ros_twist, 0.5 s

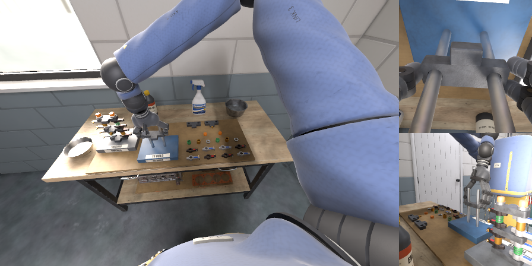R 665 79 159, 30 -4 -95, 17 99 1, 95, tips 0 -60 177, 15 57 178, -15 57 178. Base. Head -15 45. Camera 134 -24 655, 68 -18 -71, -26 -97 0

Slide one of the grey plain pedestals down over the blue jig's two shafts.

twist: {linear: {x: -0.001, y: -0.001, z: -0.139}, angular: {x: -0.02, y: -0.07, z: 0.00}}
gripper: {position: 0.080}
thumb: {thumb_x: 0.000, thumb_y: 0.000, thumb_z: 0.000}
index: {index_x: 0.000, index_y: 0.000, index_z: 0.000}
middle: {middle_x: 0.000, middle_y: 0.000, middle_z: 0.000}
cmd_vel: {linear: {x: 0.000, y: 0.000}, angular: {z: 0.000}}
head: {pan: 0.00, tilt: 0.00}
